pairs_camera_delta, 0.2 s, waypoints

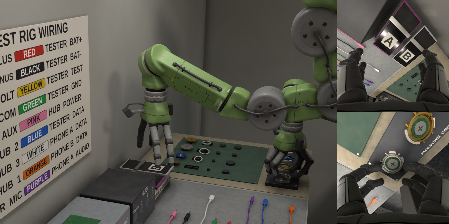R 353 195 1412, -2 96 28, 94 -8 34, 41, tips 18 -29 131, 18 28 131, -18 28 131, -18 -28 131. L -38 111 1304, -2 96 29, -37 -28 89, 126, tips 18 74 147, 18 -74 147, -18 -74 147, -18 74 147. Base. Camera 1412, 2 -96 -29

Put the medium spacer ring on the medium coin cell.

R: position x=-18 y=-14 z=+13 rotation rx=-0.1 ry=+0.4 rz=+0.0 grip=-4 thumb thumb_x=+0 thumb_y=+2 thumb_z=+0 index index_x=+0 index_y=-2 index_z=+0 middle middle_x=+0 middle_y=-1 middle_z=+0 ring ring_x=+0 ring_y=+1 ring_z=+0 | L: position x=+0 y=+0 z=+0 rotation rx=-0.5 ry=+0.6 rz=-0.1 | base forward=+0 left=+0 turn_left=+0.0
